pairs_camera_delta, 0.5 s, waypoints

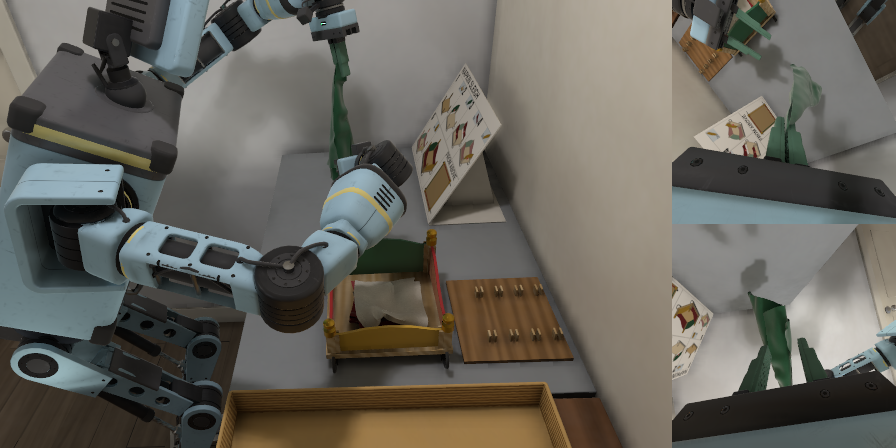R 31 -128 1108, -29 -12 95, -94 25 -25, 37. L 16 -341 1144, 23 89 40, -61 -19 77, 2. Base. Camera 1527, -7 -81 -58

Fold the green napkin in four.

R: position x=+1 y=-1 z=+0 rotation rx=+0.0 ry=-0.8 rz=-0.6 | L: position x=+2 y=+0 z=+0 rotation rx=+0.2 ry=+1.8 rz=+1.3 grip=-2 | base forward=+0 left=+0 turn_left=+0.0
